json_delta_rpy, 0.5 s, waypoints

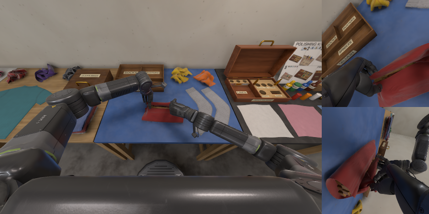R 454 -88 92, 88 -1 -47, 1 100 0, 0, tips 17 44 125, 21 57 125, 3 50 127, -12 47 122, -27 48 110. L 485 70 51, -41 1 -91, -91 1 41, 34, tips 15 -22 125, 21 -71 125, 4 -71 125, -13 -72 122, -28 -74 109. Base. Head 0 54. Camera 67 -1 623, 58 0 -82, 0 -100 0

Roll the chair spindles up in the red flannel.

{"right": {"position": {"x": -0.9, "y": 1.0, "z": -0.6}, "rotation": {"roll": 0.0, "pitch": -0.1, "yaw": 0.0}, "thumb": {"thumb_x": -0.2, "thumb_y": 22.9, "thumb_z": -9.7}, "index": {"index_x": -0.6, "index_y": -9.9, "index_z": -3.6}, "middle": {"middle_x": 1.2, "middle_y": -9.0, "middle_z": -4.5}, "ring": {"ring_x": 0.0, "ring_y": 0.2, "ring_z": 0.0}, "little": {"little_x": 0.1, "little_y": 0.0, "little_z": 0.0}}, "left": {"position": {"x": -4.7, "y": -2.3, "z": 5.1}, "rotation": {"roll": -0.5, "pitch": -0.4, "yaw": 0.0}, "grip": 0.35, "thumb": {"thumb_x": 0.1, "thumb_y": 0.0, "thumb_z": 0.0}, "index": {"index_x": 0.0, "index_y": 0.1, "index_z": 0.0}, "middle": {"middle_x": 0.0, "middle_y": 0.1, "middle_z": 0.0}, "ring": {"ring_x": 0.0, "ring_y": -0.1, "ring_z": 0.0}, "little": {"little_x": 0.1, "little_y": -0.2, "little_z": 0.0}}, "base": {"forward": -0.1, "left": 0.0, "turn_left": 0.0}}
